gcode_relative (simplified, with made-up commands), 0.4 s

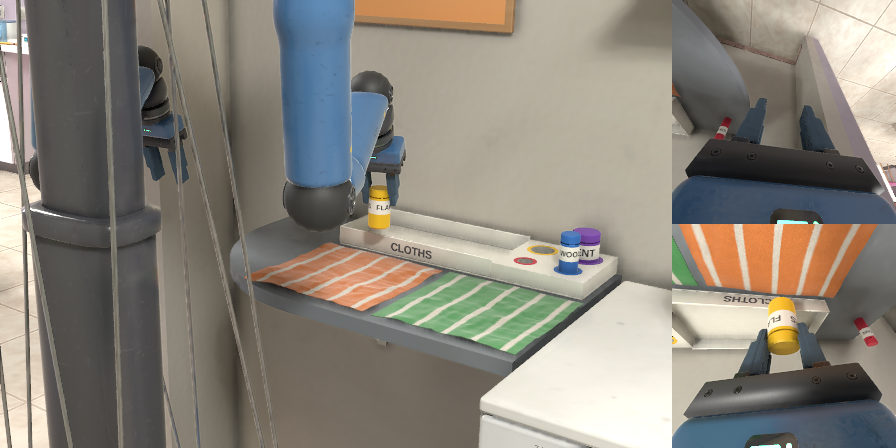R 493 -104 124, 42 11 -90, -23 97 1, 39. L 376 289 135, 31 0 -95, 0 100 0, 48. Base. Camera -963 -854 569, 83 48 -29, 50 -86 1

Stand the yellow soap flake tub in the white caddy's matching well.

T1 G91 G1 X46.7 Y-77.8 Z0.3 A-0.4 B-0.2 C-6.8 S0.2
